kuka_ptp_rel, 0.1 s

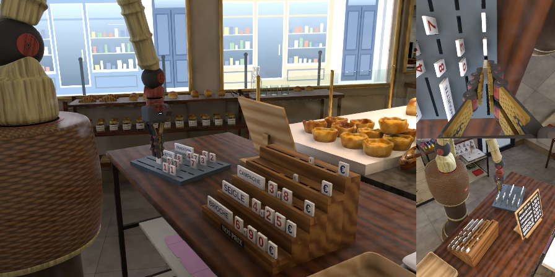R joints -17 19 47 96 1 17 -81, 483 145 87, 1 1 -100, -99 -13 -2, 5. Torso joints 372. Base. Camera -116 -1021 473, 56 79 -25, 81 -58 -2

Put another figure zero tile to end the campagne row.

PTP_REL {A1 1.48, A2 -1.54, A3 -0.32, A4 1.18, A5 0.09, A6 0.72, A7 -1.56}
GRIP(0.0)
